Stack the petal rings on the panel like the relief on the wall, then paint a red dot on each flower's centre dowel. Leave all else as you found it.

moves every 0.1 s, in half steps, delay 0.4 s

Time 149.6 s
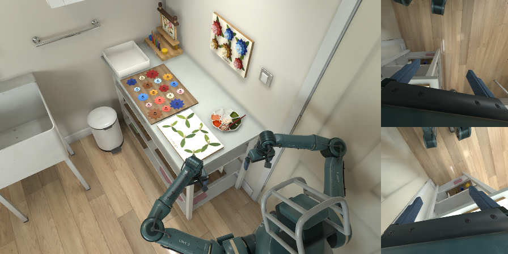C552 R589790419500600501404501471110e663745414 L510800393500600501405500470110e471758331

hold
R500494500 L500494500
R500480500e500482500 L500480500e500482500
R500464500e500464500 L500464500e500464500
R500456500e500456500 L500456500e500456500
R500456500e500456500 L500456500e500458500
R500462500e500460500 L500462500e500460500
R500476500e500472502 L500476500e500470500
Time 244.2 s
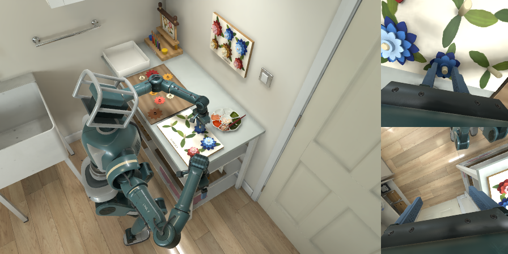C552 R516792390500600500461500592110e485758326 L524825506500600500440500580034e458769541

L488438510
L470450526
L451472543
L435490557
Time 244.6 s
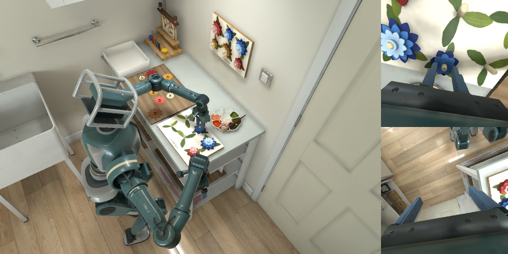C552 R516792390500600500461500592110e485758326 L524818506500600500440500580034e458765542

L424500563500498500500
L421506565e418498562
L419506566
L419506566
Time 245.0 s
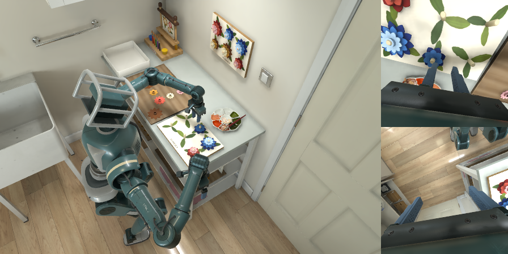C552 R516792390500600500461500592110e485758326 L513811515500600500440500580034e449763552

L419506566500498502500
L421506567
L421504567
L421504567
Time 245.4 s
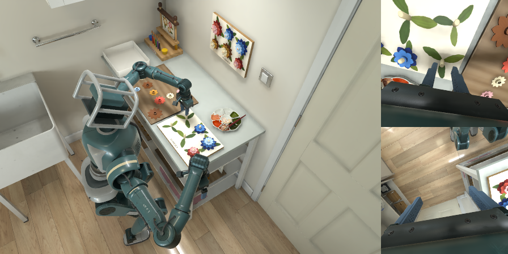C552 R516792390500600500461500592110e485758326 L495812530501600500439501579034e429763565

L421506567500498500500
L421506567e402496507
L421506567
L421506567
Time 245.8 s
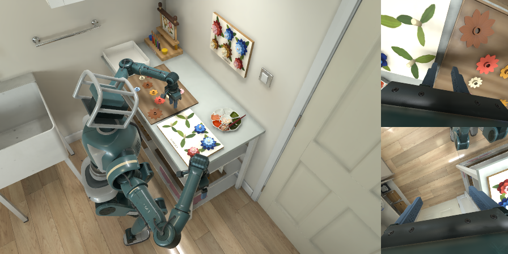C552 R516792390500600500461500592110e485758326 L477813544500600500438500579034e408764571

L421506567502498502500
L421504567
L421504567500498500500
L421504565
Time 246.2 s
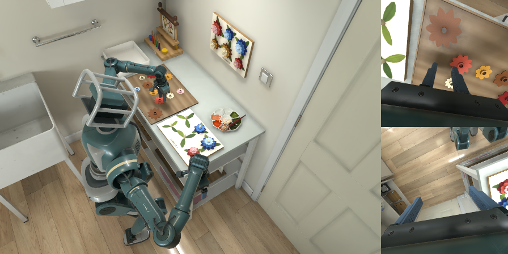C552 R516792390500600500461500592110e485758326 L462814557501600499438501578034e391764572

L421506567
L421506567
L421504567502498502500e445502473
L426504563e455504475
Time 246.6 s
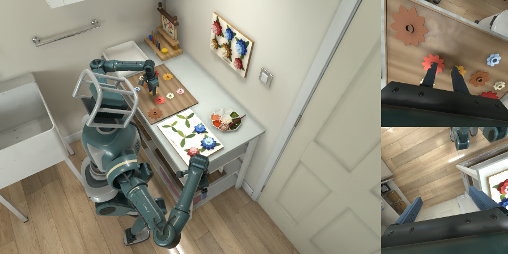C552 R516792390500600500461500592110e485758325 L442816574501600500437501577034e367763566

L432504558500498500500e461500476
L449504543e474500484
L467504527
L486500512
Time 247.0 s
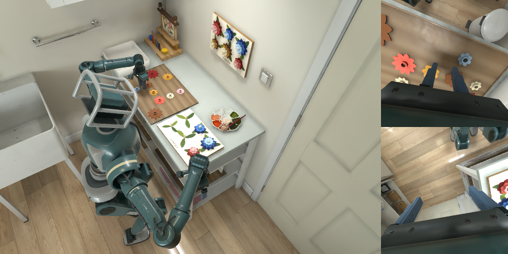C552 R516792390500600500461500592110e485758326 L426817586500600500436500577034e357763562

L497500504
hold
hold
L500512500
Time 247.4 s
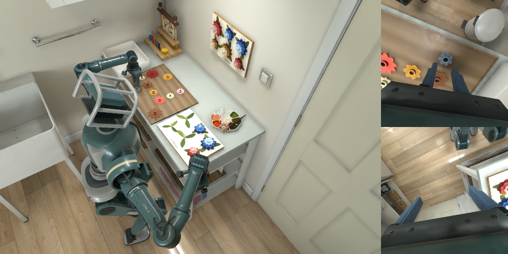C552 R516792390500600500461500592110e485758326 L416817594500600500436501577034e351763558

L500528500
L498546500
L498556498500498500500
L500548498
L500532500
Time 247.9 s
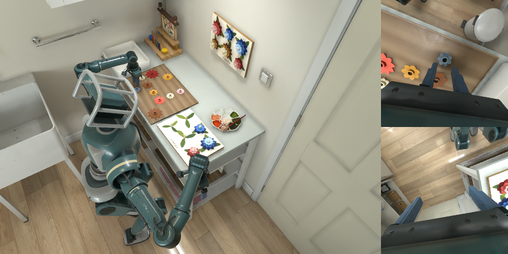C552 R516792390500600500461500592110e485758326 L416820595500600500436500577034e351763558

L500514500
hold
L498502500500500500482
hold
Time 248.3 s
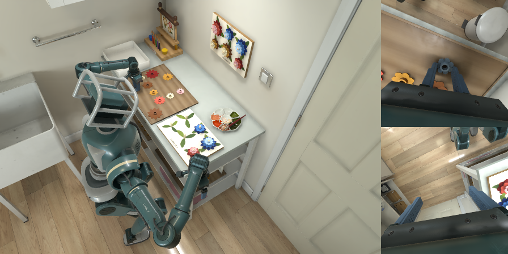C552 R516792390500600500461500592110e485758326 L416830595500600500435500576034e352763558

hold
hold
hold
hold
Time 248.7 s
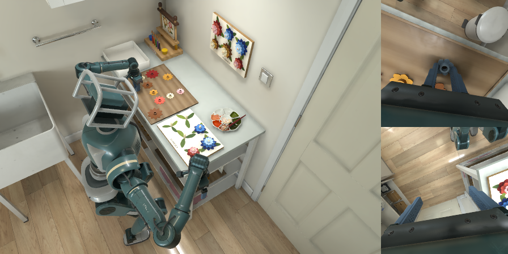C552 R516792390500600500461500592110e485758326 L416831595500600500435500576025e352763558

L500494500
L502480500
L504452499
L509424495
L521418483500502500500e507508507
L542432464500504502500
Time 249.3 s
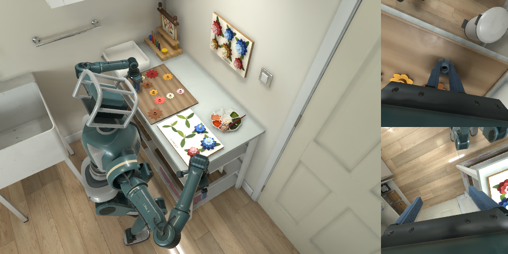C552 R516792390500600500461500592110e485758326 L416829595500600500435500576021e352763558

L563456447500504502500
L576482437500506500500
L584498430500506500500
L586502428498506500500
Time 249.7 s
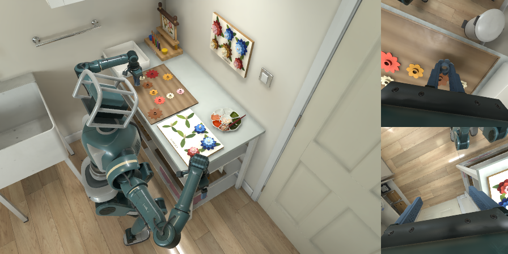C552 R516792390500600500461500592110e485758326 L421813590500600500436500577021e354764559

L584502430498506500500
L584502430500506498500
L584502430500506498500
L586502428500506500500
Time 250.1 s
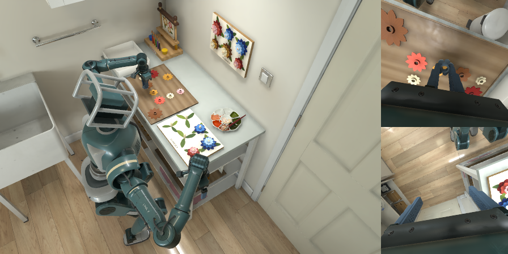C552 R516792390500600500461500592110e485758326 L439810576499600500439499579021e366763566

Re500502500 L586502430500506500500e599496515
L584500430498506500500
L584500430498504498500
L584502430500506498500
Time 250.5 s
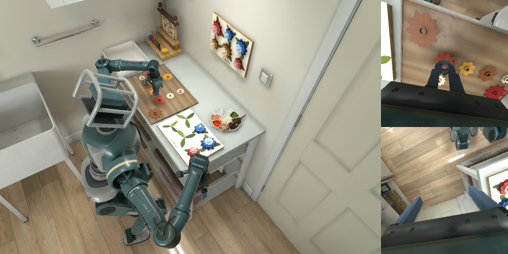C552 R516792390500600500461500592110e485758326 L458811560499600501443499582021e385764571

L583502432500506500500
L584502430500506500500
L584502430500506498500e600496469
L584500430500506498500e597494460
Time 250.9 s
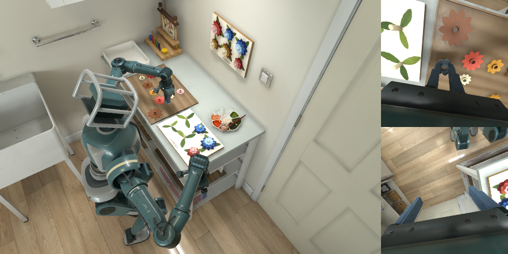C552 R516792390500600500461500592110e485758326 L475811547500600500446500584021e402764572

L583500432e594498454
L579502435498504500500e585500450
L567502446498506498500e566496453
L544500462500504498500
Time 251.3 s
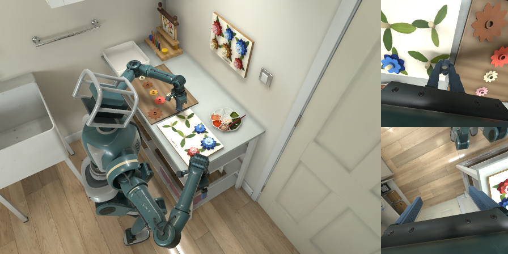C552 R516792390500600500461500592110e485758326 L496811529499600501451499587021e431764564

L525500480
L509500493
hold
hold
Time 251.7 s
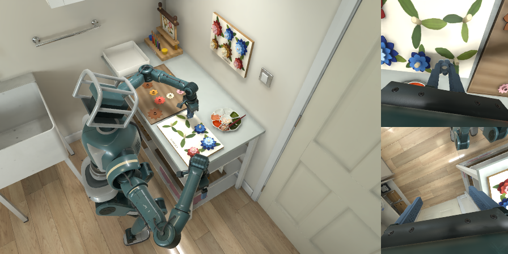C552 R516792390500600500461500592110e485758326 L510811517500600500453500588021e446763554

hold
L509500493
L519502485
L535504471
L548506461
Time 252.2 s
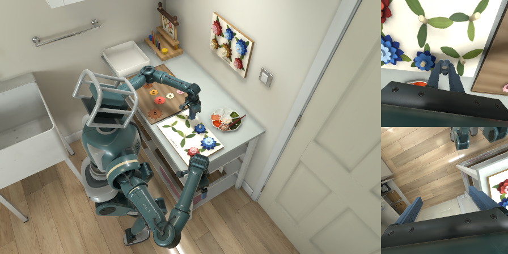C552 R516792390500600500461500592110e485758326 L511811516500600500453500588021e447763553

L546512463500498500500
L535518469
L521524483
L509526493
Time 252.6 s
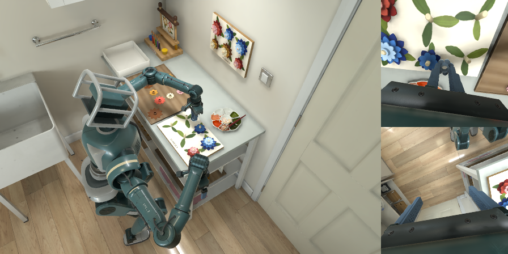C552 R516792390500600500461500592110e485758326 L516812513500600500453500588021e451763549

L502524498
L500522500
L498520500
L500516500
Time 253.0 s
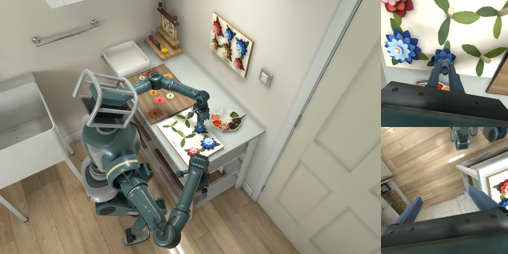C552 R516792390500600500461500592110e485758326 L524816506499600500452500588021e459766541

L500510500
hold
hold
L500500500500500500513
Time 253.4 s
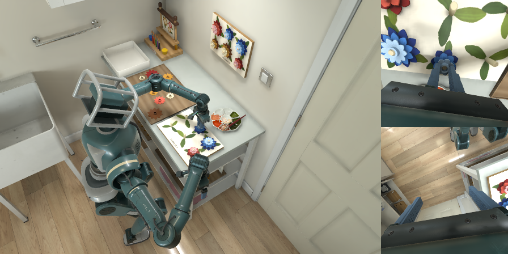C552 R516792390500600500461500592110e485758326 L524821506500600500452500588021e458768541

hold
hold
hold
L500498500
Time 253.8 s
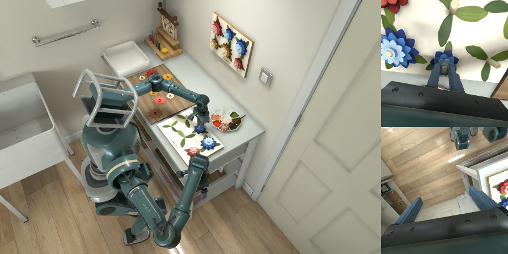C552 R516792390500600500461500592110e485758326 L524822506500600500452500588021e458768541

L500484500
L498468502
L485456508e489472517
L469450516500498500500
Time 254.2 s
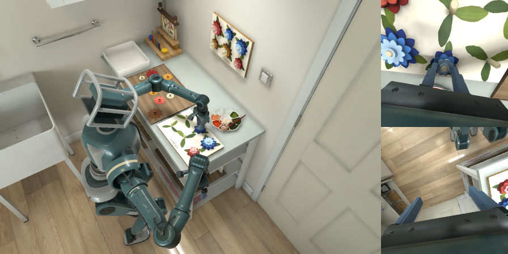C552 R516792390500600500461500592110e485758326 L524822506500600500452500588034e458768541

L443468528500494500500
L419492538500492500500
L404506544498492500500
L400510545498492500500
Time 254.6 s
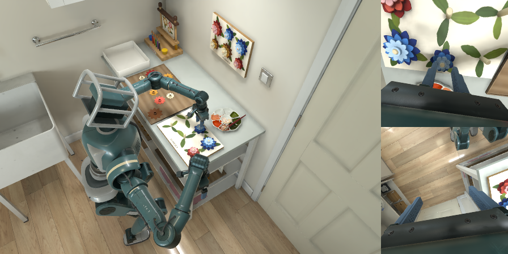C552 R516792390500600500461500592110e485758326 L522814507500600500452500588034e457765543

L400510545500492502500
L400510545500492502500e407500551
L400512547500492502500
L398512547500492502500
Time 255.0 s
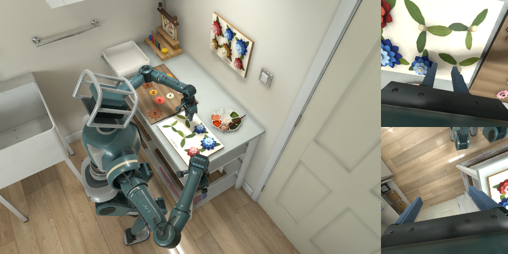C552 R516792390500600500461500592110e485758326 L503812516501600500447501585034e444764556

L400510545500492502500
L400510545500492502500
L404510546500494500500
L413508541500494500500
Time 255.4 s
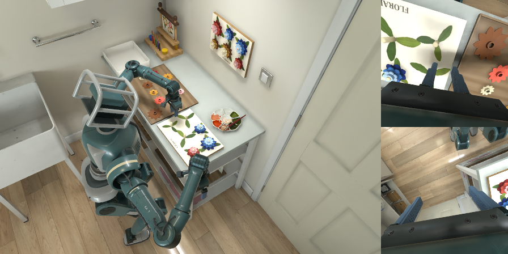C552 R516792390500600500461500592110e485758326 L481815526501600500442501582034e423765568

L435506530500494502500
L461504518
L482502509
hold
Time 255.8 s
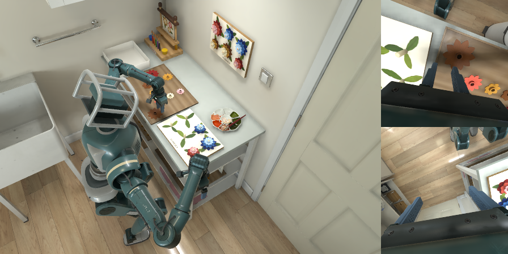C552 R516792390500600500461500592110e485758326 L459817536501600500438501578034e397766572

hold
hold
L500514500
L502530502
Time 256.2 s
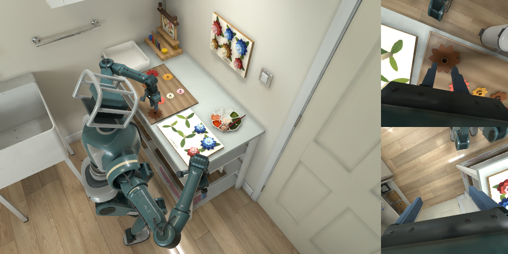C552 R516792390500600500461500592110e485758326 L452817539500600500436501577034e384765571

L502546502
L502556500
L500548500
L500532500
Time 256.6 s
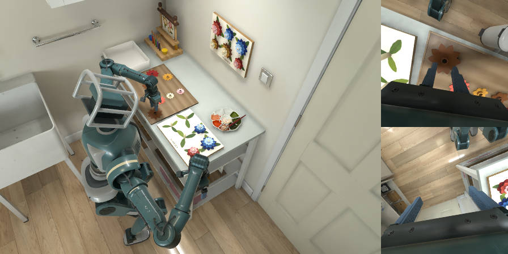C552 R516792390500600500461500592110e485758326 L452821539500600500436500577034e384766571

L500516500
hold
hold
L500502500500498500482
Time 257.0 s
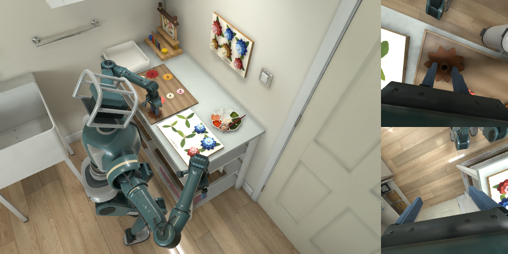C552 R516792390500600500461500592110e485758326 L452831539500600500436500577034e385768571

hold
L500502500500500500500
hold
L500498500
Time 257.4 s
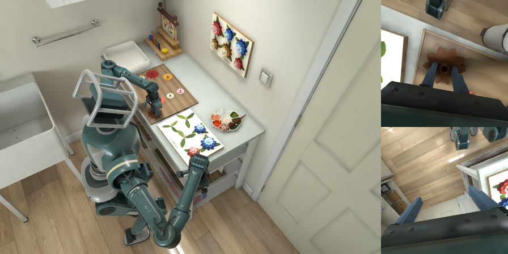C552 R516792390500600500461500592110e485758326 L452831539500600500436500577031e385768571

L500486500
L500468500
L505440497
L509418491500502500500e516480504
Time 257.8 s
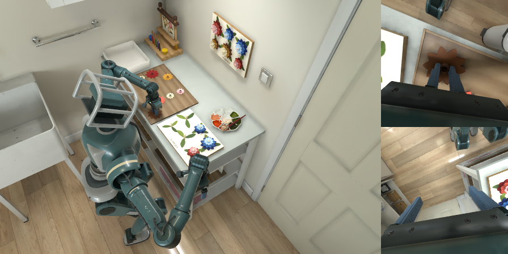C552 R516792390500600500461500592110e485758326 L452831539500600500436500577021e385768571

L526422474500506500500e546480505
L543442456500508500500e578488506
L560470438500510502500e607494502
L570492428500512500500e621498492
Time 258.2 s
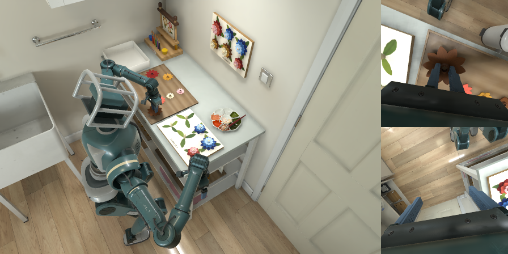C552 R516792390500600500461500592110e485758326 L453819538500600500436500577021e386766572

L574502424500512500500e622500482
L574502424500512500500e614498471
L572502426500512498500e606500466
L567502431498512498500e593502462
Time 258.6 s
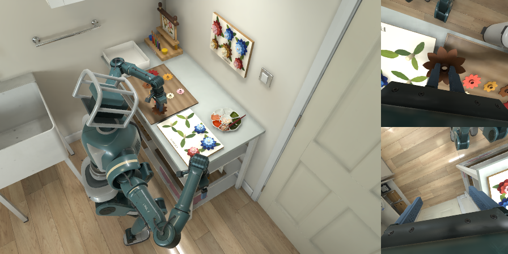C552 R516792390500600500461500592110e485758326 L465811526500600500442500582021e407764572

L548502449498508498500e565502470
L529502468500506498500e535498481
L514502486
hold
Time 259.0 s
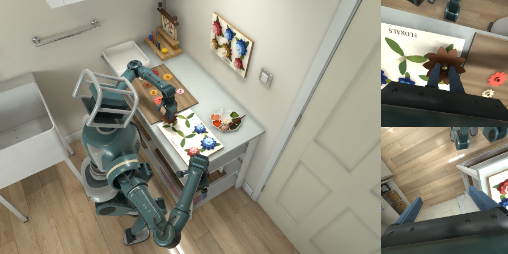C552 R516792390500600500461500592110e485758326 L481811510500600500450500587021e431764564

hold
hold
hold
L510502489
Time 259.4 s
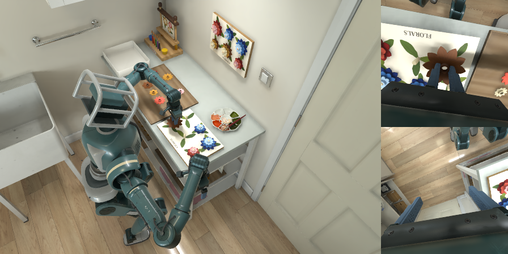C552 R516792390500600500461500592110e485758326 L486811505500600500452500588021e437763561

L522502477
L539504459500498502500
L551506447498496502500
L553512445
L546516452500498498500
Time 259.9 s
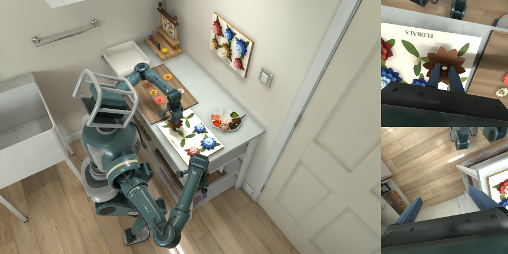C552 R516792390500600500461500592110e485758326 L488812503500600500452500588021e440764559

L529522470500498498500
L512530486
L505530497
L502526500
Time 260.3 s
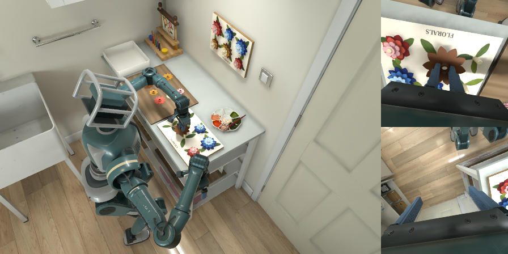C552 R516792390500600500461500592110e485758326 L498814493499600500451500587021e449765552

L500530500
L498536500e498510502
L498534500
L500526500
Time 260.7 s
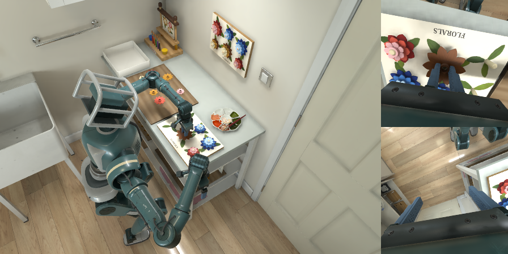C552 R516792390500600500461500592110e485758326 L501820490500600500450500587021e453768548

L500514500
hold
hold
L500500500500500500513
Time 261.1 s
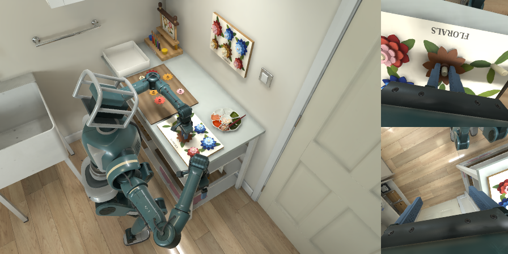C552 R516792390500600500461500592110e485758326 L501827490500600500450500587021e453771547

hold
hold
hold
L500498500
L500486500
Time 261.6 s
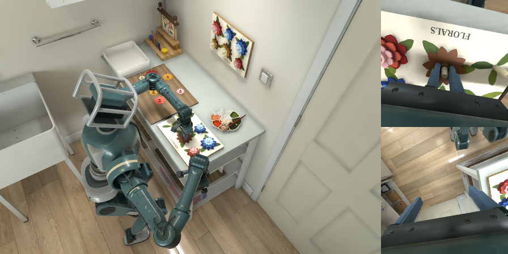C552 R516792390500600500461500592110e485758326 L501828490500600500450500587027e453771547

L500468500
L499444504
L498426510
L493436529
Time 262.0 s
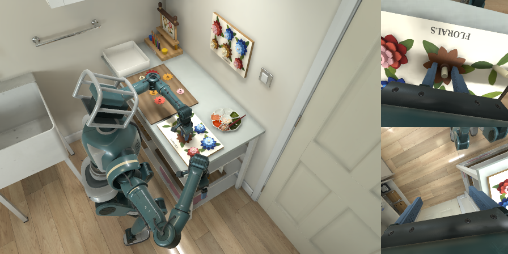C552 R516792390500600500461500592110e485758326 L501828490500600500450500587034e453771547

L486460552
L480482578
L476496593e433498554
L472504601e427500552
